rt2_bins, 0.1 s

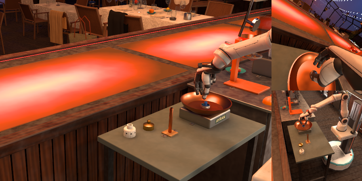R 634 -170 971, 4 -3 -100, 82 -57 5, 33, tips 22 40 176, 34 95 178, 9 94 177, -14 60 85, -31 58 77. Base. Camera -265 1470 1673, 59 -72 -36, -76 -65 3

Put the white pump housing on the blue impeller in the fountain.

0 135 146 134 129 130 139 138 128 123 128 128 133 128 128 132 128 128 125 132 128 126 131 128 128 128
